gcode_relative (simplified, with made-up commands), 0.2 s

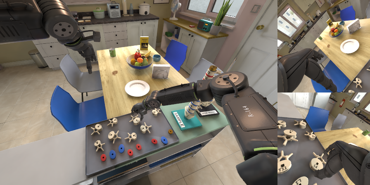R 525 -55 75, -20 11 -97, 74 67 -8, 38, tips 12 5 104, 12 74 105, 5 37 62, -9 34 55, -18 32 50. L 556 121 434, 0 0 -100, -100 0 0, 81, tips 13 10 103, 18 -89 104, 3 -90 105, -11 -90 102, -24 -88 86. Base. Head -8 44. Camera 136 -11 663, 71 -10 -70, -14 -99 0

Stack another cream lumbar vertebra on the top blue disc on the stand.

T1 G91 G1 X-0.9 Y-0.7 Z-1.2 A2.1 B1.0 C-9.1 S38.1
